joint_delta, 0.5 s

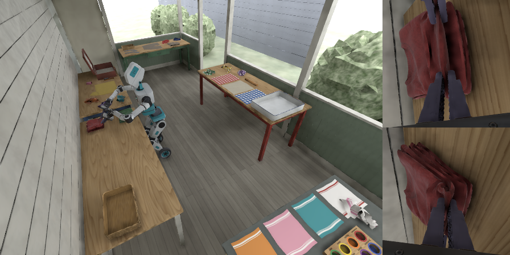R joints 78 44 -87 96 -122 37 -37, 647 -105 69, 64 44 -62, -69 0 -72, 7. L joints 77 27 -86 92 42 -53 -19, 647 9 69, 68 -34 -65, -69 -1 -72, 8. Torso joints 284. Base. Camera 373 2259 1506, -31 -71 -64, -90 44 -5

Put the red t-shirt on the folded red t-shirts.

R506501502502509507496523 L506501503501510495495521
